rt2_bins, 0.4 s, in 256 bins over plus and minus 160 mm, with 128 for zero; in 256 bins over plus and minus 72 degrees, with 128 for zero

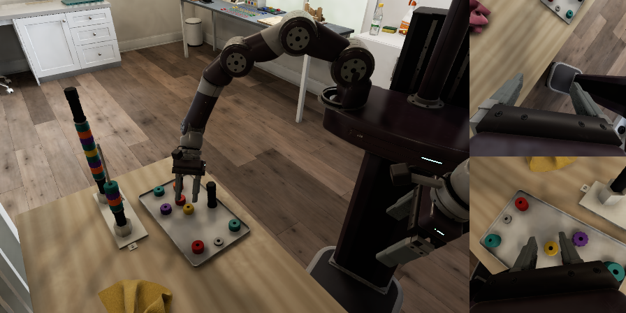R 404 -496 73, 55 31 -78, 49 -87 -1, 44. L 420 60 327, -5 -40 -92, -98 -16 12, 94. Base. Camera 873 60 763, -63 -49 -60, -61 79 0

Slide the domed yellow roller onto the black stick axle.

0 128 128 123 128 128 129 135 128 128 128 128 128 128 0 128 128 128
